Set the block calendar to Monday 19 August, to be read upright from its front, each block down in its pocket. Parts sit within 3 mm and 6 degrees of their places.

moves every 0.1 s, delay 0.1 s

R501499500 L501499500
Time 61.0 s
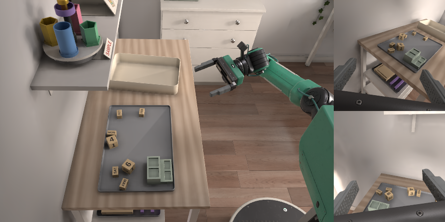C549 R535672427409518463461486591110e621717513 L520710302439531573576499565110e619732208

B501497500
B503490501
B507479502
B511468502
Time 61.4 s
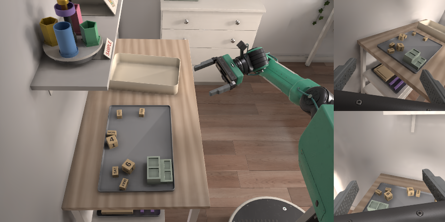C549 R535672429409518463461485591110e620717515 L519710303439530573576498565110e618732210

B514458503
B516451503
B518444504
B520440504
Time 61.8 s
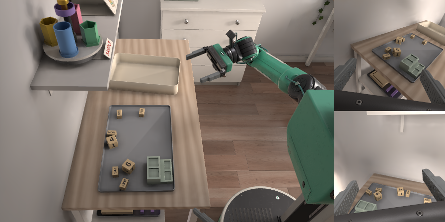C549 R528672447409518463460486590110e614717531 L513710321438531572576499565110e614732226

B521437505
B521435504
B521436504
B520439504
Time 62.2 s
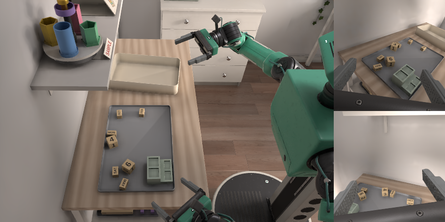C549 R518672473410518461459486590110e603717557 L505710347437531571575499566110e607732252

R502499499 B519443504
B517449504
B514457503
B511466502
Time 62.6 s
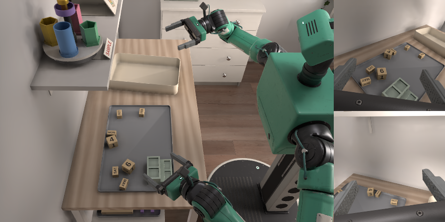C549 R509673495410518460457486589110e593717581 L497709369436531571574499567110e600732276

B508476502
B504486501
hold
hold
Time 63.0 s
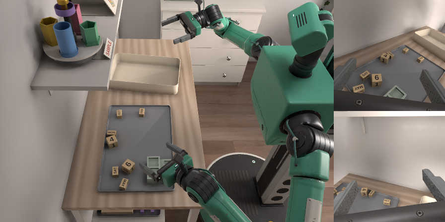C549 R505673503410518460457486589110e588717592 L494710377436531570574499568110e598731287

hold
hold
hold
hold
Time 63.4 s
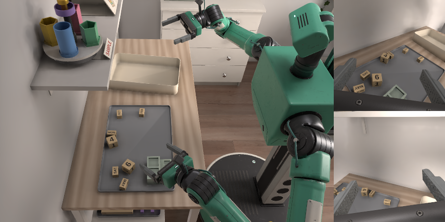C549 R506672503410518460457486589110e588717592 L495710376436531570574499568110e597732287

hold
hold
L501494495
L501488490
L501478481
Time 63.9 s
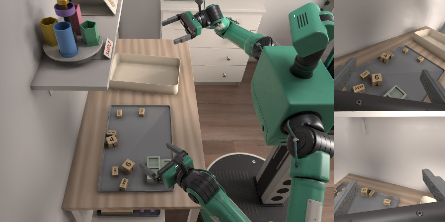C549 R506672503410518460457486589110e588717592 L495709376436531570574499568110e598731287

L501469474
L501464470
L501465471
L500474477
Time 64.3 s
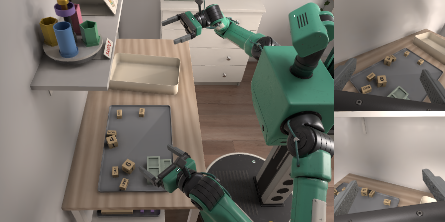C549 R506672503410518460457486589110e588717592 L495697366436531570574499568110e600724284

L501483486
L501492494
hold
hold
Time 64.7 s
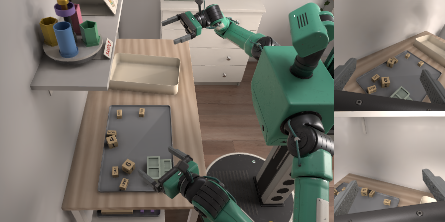C549 R506672503410518460457486589110e588717592 L495689359436531571574499567110e600721282

hold
hold
hold
L502499500
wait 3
R500500500
R497502501498500498500
R492506501494500494500
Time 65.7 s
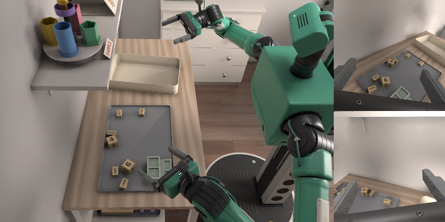C549 R505673503410518460457486589110e588717592 L495689359436531570574499568110e600721282

R485512501489499490500e490506494
R478518499485499486500e487507493
R472524497482499481500e481508491
R467530493479499477500e476510488
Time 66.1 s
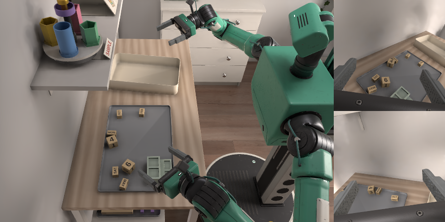C549 R499678502414525456456505590110e584720590 L495689359436531570574499568110e600720282

R464536489476500473500e473510486 L502499500
R462541483475500470500e470511483
R462546476475501467500e465509479
R463550469475501463500e463507477
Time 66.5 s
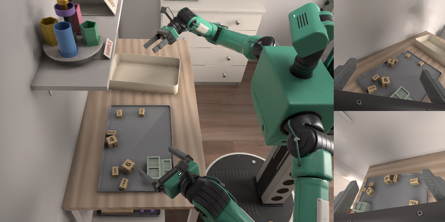C549 R483693497428542445467549580110e573724583 L496689359436531570574499568110e601720282

R465552464476502461500e460502474 L501499500
R468552459478504459500e460500472
R472552456481505458500e459498469
R475551455484506458500e459494467
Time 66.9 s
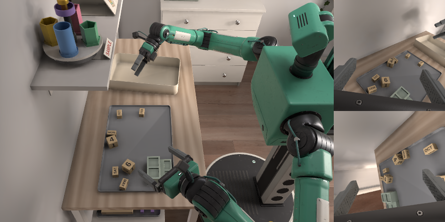C549 R469715481456556430509580559110e558726572 L495689359436531570574499568110e601720282

R478549457488508459500e460490466
R480544460491510461500e462487465
R482540465494511463500e464483465
R483534471497512466500e467481465
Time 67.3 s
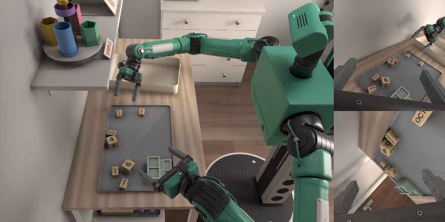C549 R459736462485562423562566541110e542722557 L495689359436531570574499568110e601720282

R483528477500513470500e471480466
R483523483502514474500e475480468
R482517489503514477500e478479469
R483511493503513481500e482480472
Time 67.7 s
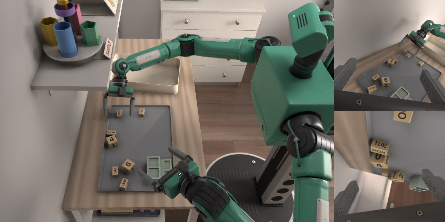C549 R452750451500566425592529527110e530714543 L496689359436531570574499568110e601720282

R484506496503512486500e486483476
R486503499503511489500e490487480
R489501501502509492500e490488483
R493500501501506494500
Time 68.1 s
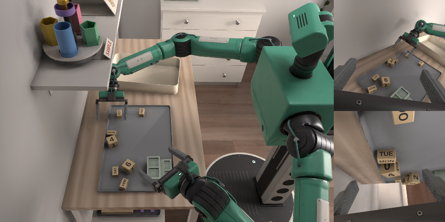C549 R444753449503570428599506510110e524706533 L496689359436531570574499568110e601720282

R496499501501503497500
R499499501
hold
hold
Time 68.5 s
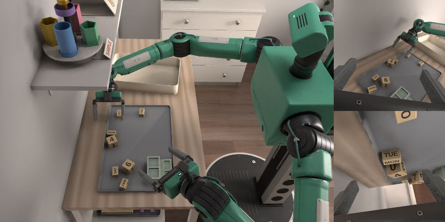C549 R442754449503571429600500504110e523704530 L496689359436531570574499568110e601720282

hold
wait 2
R502498502
R503498502
hold
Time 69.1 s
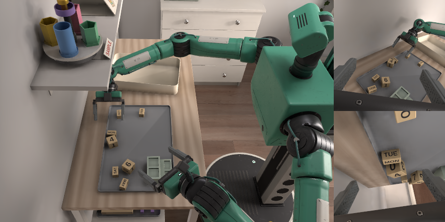C549 R442753449503571429600500504110e523704530 L496689359436531570574499568110e601720282

hold
hold
R503503499500502500460
R505508497500503500460
R506515494500503500466
